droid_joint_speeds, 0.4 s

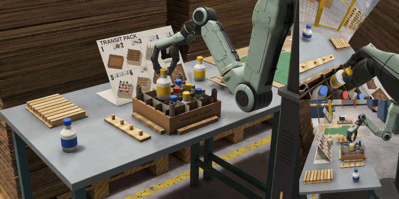R joints 0 4 131 23 -96 -23, 525 98 213, 9 8 -99, 83 55 11, 20, tips 20 36 149, 30 76 150, 8 75 149, -13 51 68. Torso joints 702. Base. Camera -815 994 780, 78 -48 -39, -53 -85 -2

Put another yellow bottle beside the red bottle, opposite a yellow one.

[0.00, -0.13, -0.16, -0.01, 0.24, -0.11, 0.95, 0.000, 0.000, 0.000, 0.000, 0.000, 0.000, 0.000, 0.000, 0.000, 0.000, 0.000, 0.000, 0.000, 0.000, 0.000, 0.000]
